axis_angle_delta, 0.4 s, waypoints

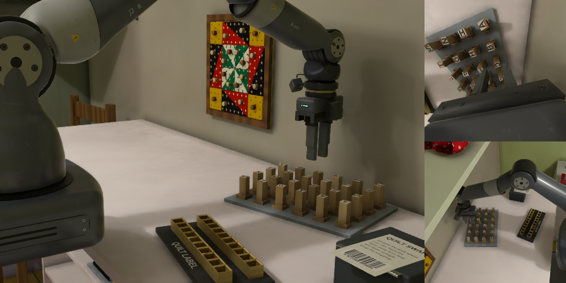R 685 36 97, 0 0 -100, 98 22 0, 32. Base. Camera -77 -730 351, 53 82 -21, 84 -54 1

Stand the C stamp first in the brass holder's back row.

position: 0.4 -0.2 -5.1; rotation: -0.02 -0.16 -0.99 1.4
base: 0.0 0.0 0.0
